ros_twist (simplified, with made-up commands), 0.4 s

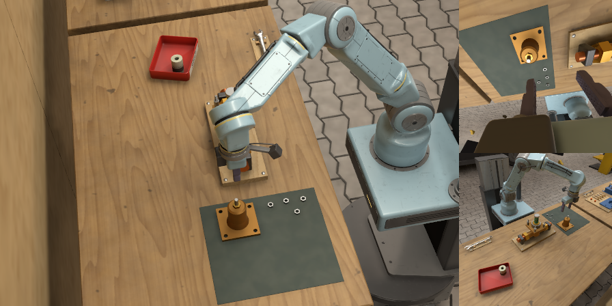R 556 198 178, -1 -1 -100, 0 -100 1, 60. Base. Camera 693 1209 1480, -8 -64 -77, -98 18 -5

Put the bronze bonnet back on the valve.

twist: {linear: {x: 0.013, y: 0.089, z: -0.116}, angular: {x: 0.00, y: 0.00, z: 0.00}}
gripper: {position: 0.060}
cmd_vel: {linear: {x: 0.000, y: 0.000}, angular: {z: 0.000}}
